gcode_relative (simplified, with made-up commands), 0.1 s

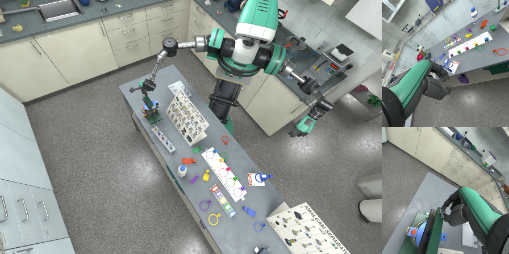R 418 -587 200, 2 -3 -100, -75 -67 0, 1, tips 1 34 123, 17 56 125, 6 44 72, -10 41 64, -22 40 58. L 468 401 321, 0 0 -100, -92 39 0, 18, tips 15 -31 124, 23 -64 125, 6 -63 125, -10 -40 66, -22 -39 59. Base. Camera 1100 -163 1214, -46 -3 -88, -26 96 10

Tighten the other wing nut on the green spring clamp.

T1 G91 G1 X-0.4 Y1.0 Z0.0 A0.4 B0.6 C4.0 S2.8
T1 M100 (thumb) -0.8 -1.6 0.1
T1 M100 (index) 0.1 1.4 0.2
T1 M100 (ring) 0.0 0.0 1.0
